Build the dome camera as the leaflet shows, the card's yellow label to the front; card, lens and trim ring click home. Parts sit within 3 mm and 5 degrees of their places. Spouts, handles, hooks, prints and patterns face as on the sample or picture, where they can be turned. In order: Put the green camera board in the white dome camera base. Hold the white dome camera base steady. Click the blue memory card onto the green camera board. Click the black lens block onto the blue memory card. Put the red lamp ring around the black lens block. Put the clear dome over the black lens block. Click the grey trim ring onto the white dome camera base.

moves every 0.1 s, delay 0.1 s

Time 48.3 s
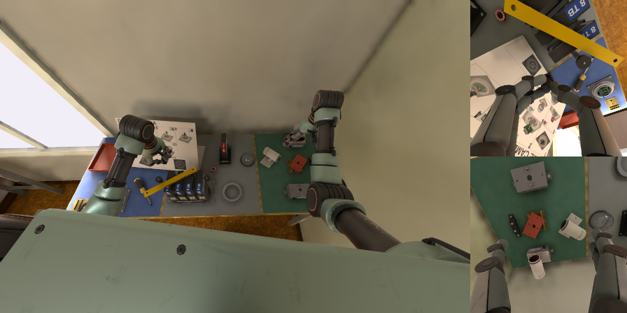C559 R574645351500600500401500511126t500425646i512574647m488574647e564612276 L418649332490599510439502421005t500510645i512488646m488488646e401618253

hold
hold
hold
hold
L491501499499504500500
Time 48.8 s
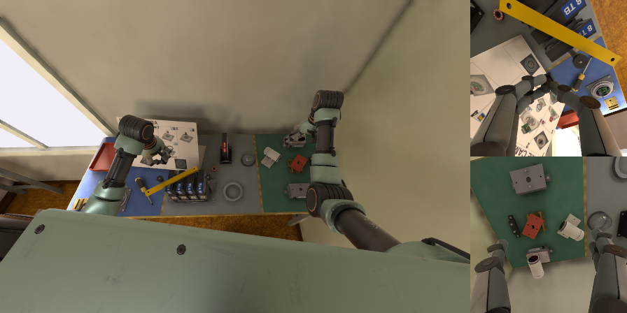C559 R574645352500600500401500511126t500425646i512574647m488574647e566612277 L419649332490599510439502421005t500510645i512488646m488488646e402618254

L479505498499509499500
L463511497498515498500
L454515495497520498500
L449518492497524498500
L449519489498525497500
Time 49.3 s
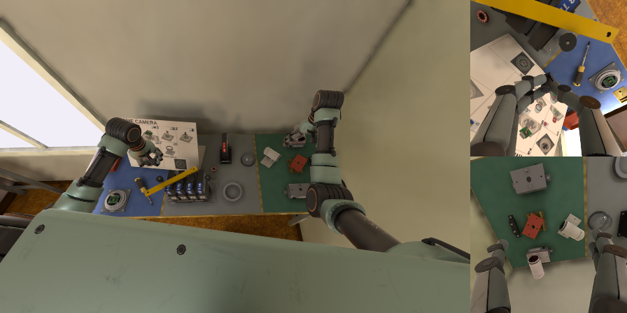C559 R574644351500600500401500511126t500425646i512574647m488574647e566612276 L406654331494599508425501434005t500510645i512488646m488488646e386606251

L451519485498524497500
L452519482499524497500
L452521480499525497500
L452521480500525497500
L453522480500525497500
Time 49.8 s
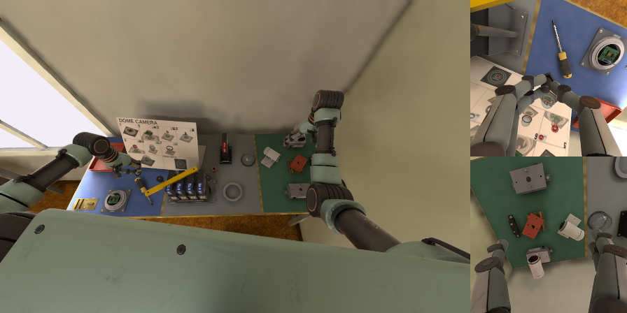C559 R574644351500600500401500511126t500425646i512574647m488574647e566612277 L380665324502600506404504473005t500510645i512488646m488488646e368581245

L453522479501525497500
L454521477502525497500
L454519474503525498500
L456517471504524498500
L458517470505522498500m500510496
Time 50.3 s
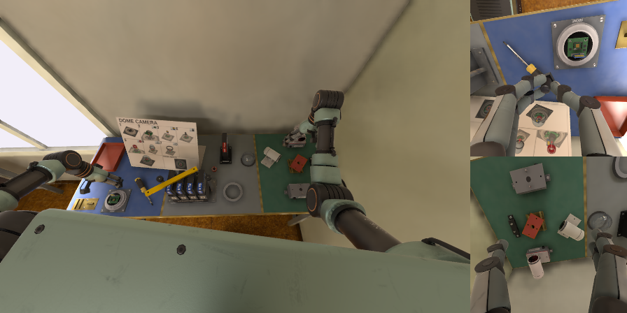C559 R574645351500600500401500511126t500425646i512574647m488574647e566612276 L356676313510599505402509516005t500510645i512488646m488488646e366577243

L468519477505517498500
L480523485504512499500
L492523492
L499519497500502500500
L501509499
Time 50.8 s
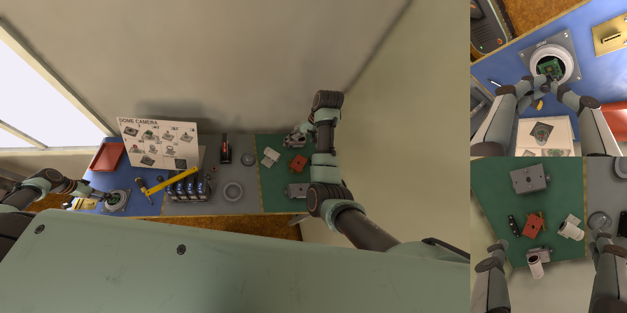C559 R574644352500600500401500511126t500425646i512574647m488574647e566612277 L341688303516598509410511542005t500510645i512488646m488488646e371588243

L501502499
hold
hold
hold
hold
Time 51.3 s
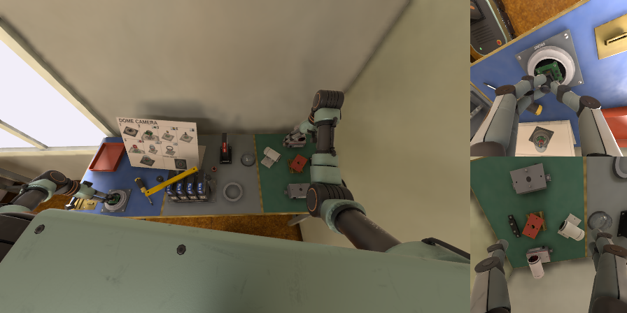C559 R574644352500600500401500511126t500425646i512574647m488574647e566612277 L341691303516598508410511542005t500510645i512488646m488488646e373591244

hold
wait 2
L502498499
hold
L502498498
hold
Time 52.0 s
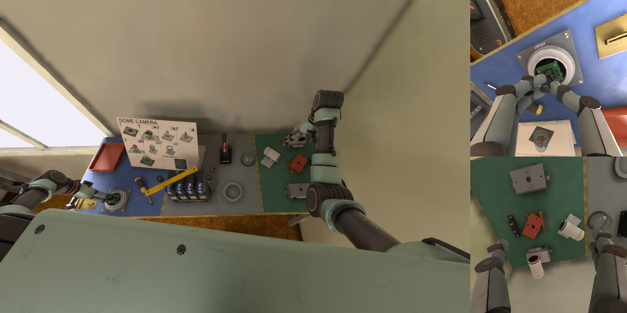C559 R574644352500600500401500511126t500425646i512574647m488574647e566612277 L341691303516598508410511542005t500510645i512488646m488488646e373591244

hold
hold
L501498499
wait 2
L501499499500501500500
L501500499500503501500
L501502499500503501500
L501502499500503500500
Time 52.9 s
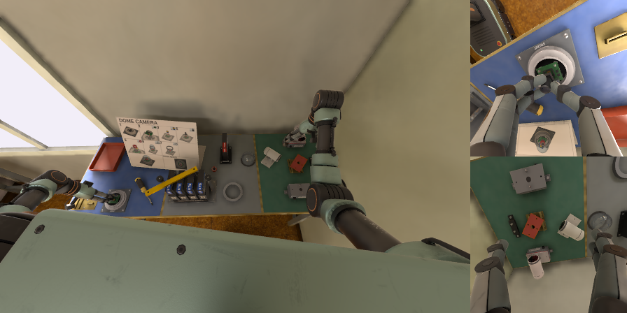C559 R574644352500600500401500511126t500425646i512574647m488574647e566612277 L341691303515599508411510544005t500510645i512488646m488488646e373591244

L501503498500503500500
L501503498
L501503499
L501503499
L501503499
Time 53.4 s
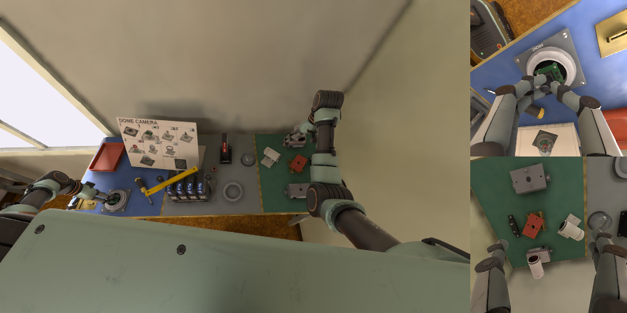C559 R574644352500600500401500511126t500425646i512574647m488574647e566612277 L341693303516599507412510547005t500510645i512488646m488488646e375593246

hold
hold
hold
L501498498501501500500
hold
hold
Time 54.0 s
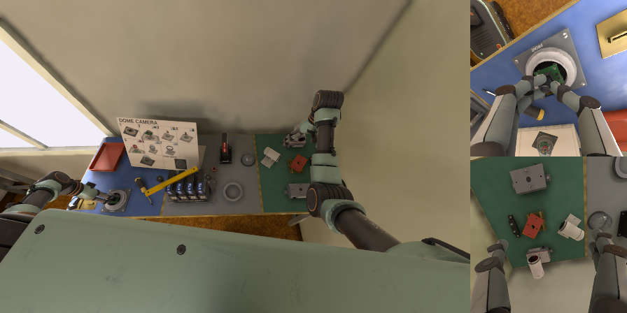C559 R574645352500600500401500511126t500425646i512574647m488574647e566612277 L341694303516598507413510547005t500510645i512488646m488488646e375594246

hold
L501501499t500482491i500515493m500515493
L501505499t500476486i500520490m500521490
L501507499t500475486i500520490m500521490
L502508499
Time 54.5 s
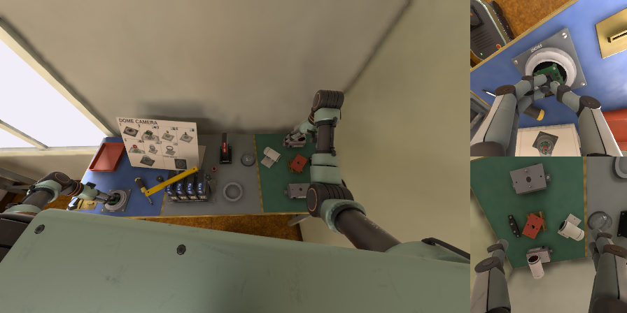C559 R574644352500600500401500511126t500425646i512574647m488574647e566612277 L341695303516598508413510548004t500509645i512489645m488489646e376595247

L502508499
hold
Lt500475485i500520491m500519491
hold
L502507499t500481490i500515494m500515494
L502503499t500493497i500505498m500505498
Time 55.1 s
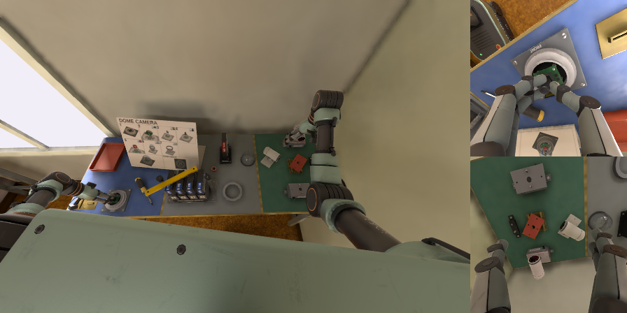C559 R574645352500600500401500511126t500425646i512574647m488574647e565612278 L340695304515599508413510548003t500509644i512489645m488489645e376596249

L502499499t500501500i500499500m500499500
L502498498t500502500i500498500m500498500
Lt500503500i500497500m500497500
Lt500504500i500496500m500496500
Lt500516501i500486501m500486501
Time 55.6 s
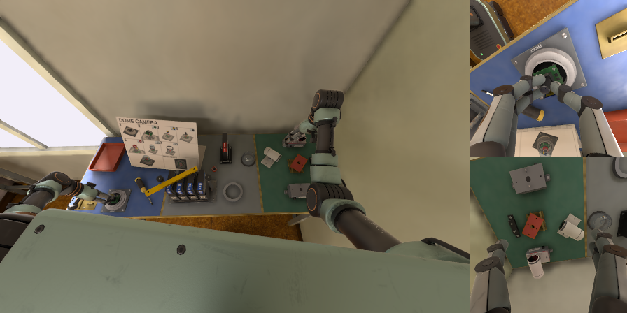C559 R574644352500600500401500511126t500425646i512574647m488574647e566612277 L341695303516598508413510548008t500511644i512486645m488486646e376594246

Lt500517501i500481501m500482501
Li500488501m500489501
L500498499i500496500
L500495499
L500487499
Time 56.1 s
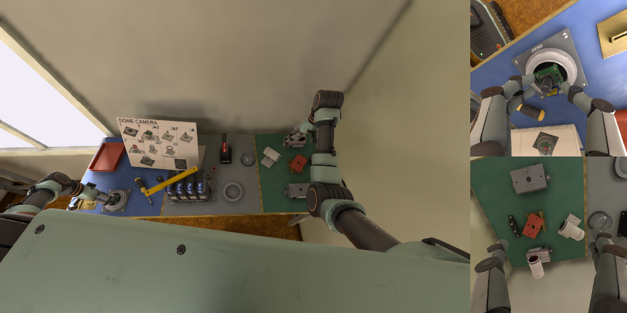C559 R574644352500600500401500511126t500425646i512574647m488574647e566612277 L341695303516598508413510548041t500529646i512470647m488471647e376594246

L502479500
L508475503500500501500
L516474508499500501500
L528474516499501501500
L539474524499501502500
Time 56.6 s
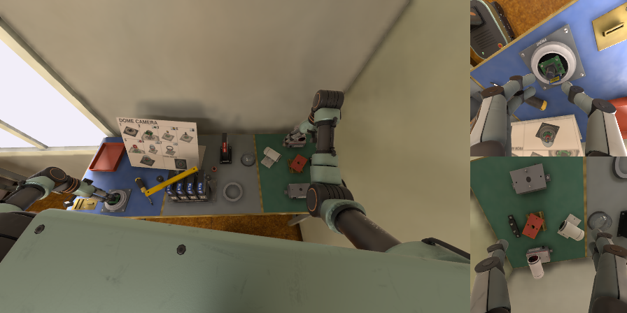C559 R574644352500600500401500511126t500425646i512574647m488574647e566612277 L344686305515599507413509548041t500529646i512471646m488471647e370585242

L546476528499501502500
L547478529499502502500
L546480528499502502500
L546481527499502502500
L547482527500502502500
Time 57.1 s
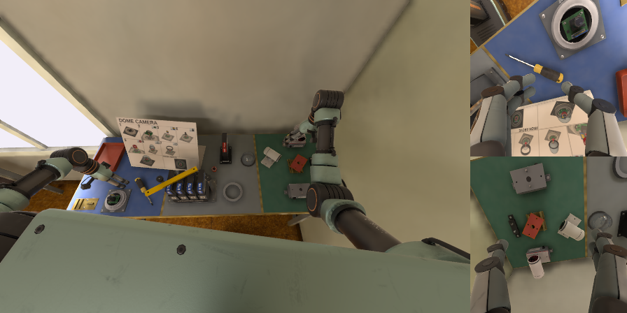C559 R574645352500600500401500511126t500425646i512574647m488574647e566612277 L365674319511599505414507550041t500529646i512472646m488471647e368582244

L548482528500502502500
L549482527499502502500
L549482526499503502500
L550484524499503502500
L551486523499503502500
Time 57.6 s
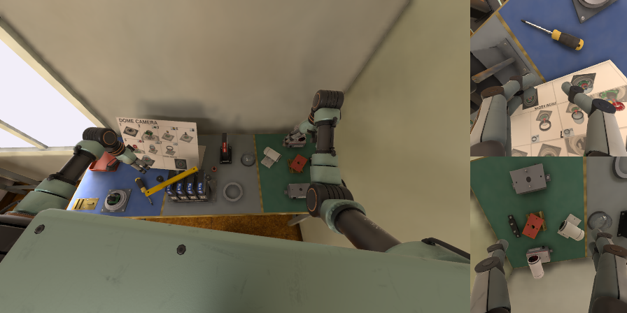C559 R574644351500600500401500511126t500425646i512574647m488574647e566612277 L389666333507600503416505553041t500529646i512472646m488471647e381600252

L552487520500502502500
L553489518500502502500
L556491516500502502500
L556494514499502502500
L556497511499502502500
